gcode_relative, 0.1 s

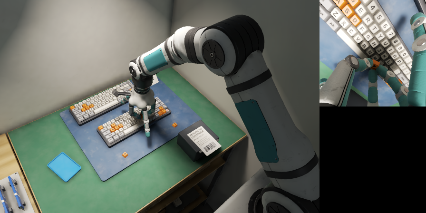R 638 -15 75, 1 1 -100, -9 -100 -1, 11, tips 0 -12 146, 97 -32 141, 9 12 146, -7 10 146, -100 -33 140. Base. Camera 107 382 895, 48 -45 -75, -63 -77 5

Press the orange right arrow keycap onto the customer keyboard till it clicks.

G91 G1 X-4.4 Y-27.7 Z-1.2 A0.1 B0.0 C-3.8 S0.0
